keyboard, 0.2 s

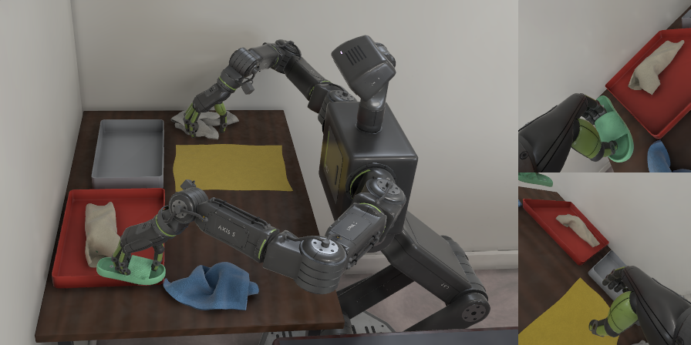R -93 971 1633, 0 100 1, -95 0 -33, 70, tips 15 5 124, 21 89 125, 4 89 125, -13 90 121, -27 91 108. L -208 1013 1110, -5 100 1, 99 5 -10, 37, tips 15 -16 125, 21 -70 125, 4 -66 125, -13 -77 121, -28 -64 109. Base. Camera 1935, 3 56 83, 100 -6 0

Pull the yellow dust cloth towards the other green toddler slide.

L> x15 B -30 0 -0.1
